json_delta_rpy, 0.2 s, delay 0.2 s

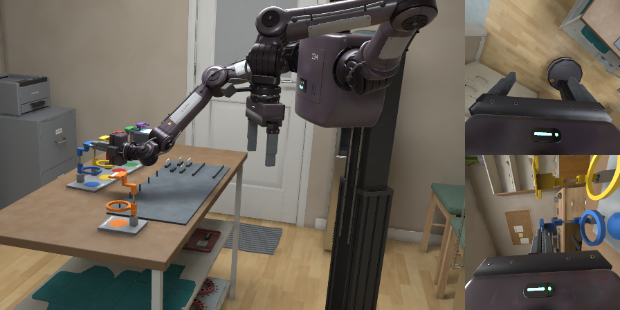R 756 -407 166, 80 -60 2, 3 -1 -100, 1. L 423 375 352, 0 0 -100, 0 -100 0, 110. Base. Camera 818 1394 661, -29 -91 -28, -96 29 5

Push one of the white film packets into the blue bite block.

{"right": {"position": {"x": -1.7, "y": 1.1, "z": -0.1}, "grip": 0.16}}
